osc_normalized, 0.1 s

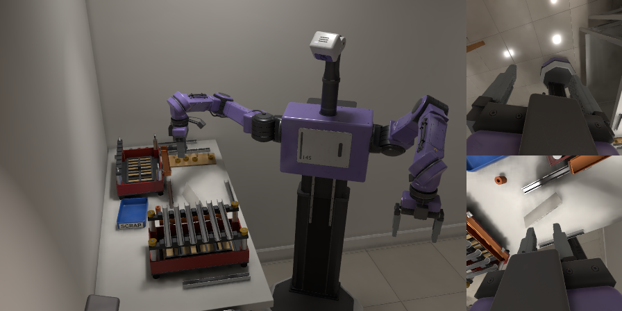R 199 -549 1109, 0 0 -100, -97 -22 0, 32. L 600 301 1162, 0 0 -100, 0 -100 0, 94. Base. Camera 1775 111 1975, -85 -24 -46, -27 96 -1

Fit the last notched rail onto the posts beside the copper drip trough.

[0.000, 0.000, 0.000, 0.000, 0.000, 0.000, 0.32, 0.000, 0.000, 0.000, 0.000, 0.000, 0.000, -1.00, -0.174, 0.000, 0.000]
